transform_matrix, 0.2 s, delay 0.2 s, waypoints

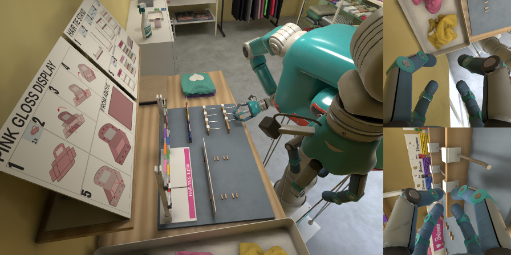R 102 -388 73, 81 -45 -37, 12 75 -65, 19, tips 0 -16 123, 16 0 123, 0 16 123, -16 0 123. L 502 142 552, 0 0 -100, 0 -100 0, 42, tips 0 28 123, 28 0 123, 0 -28 123, -28 0 123. Base. Camera 750 185 861, -37 -58 -72, -82 57 -3
right matrix: -0.574 0.117 0.810 0.102 -0.487 0.747 -0.453 -0.388 -0.659 -0.654 -0.372 0.073; gripper: 0.019; thumb: 0.000 -0.016 0.123; index: 0.016 0.000 0.123; middle: 0.000 0.016 0.123; ring: -0.016 0.000 0.123
left matrix: 1.000 0.000 -0.001 0.502 0.000 -1.000 0.000 0.142 -0.001 0.000 -1.000 0.552; gripper: 0.042; thumb: 0.000 0.028 0.123; index: 0.028 0.000 0.123; middle: 0.000 -0.028 0.123; ring: -0.028 0.000 0.123
base: 0.000 0.000 0.000

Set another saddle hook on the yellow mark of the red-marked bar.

right matrix: -0.576 0.118 0.809 0.102 -0.485 0.747 -0.455 -0.388 -0.658 -0.654 -0.373 0.065; thumb: 0.000 -0.017 0.123; index: 0.016 0.000 0.124
left index: 0.029 0.000 0.123; middle: 0.000 -0.029 0.123; ring: -0.029 0.000 0.123
base: -0.001 0.000 0.000
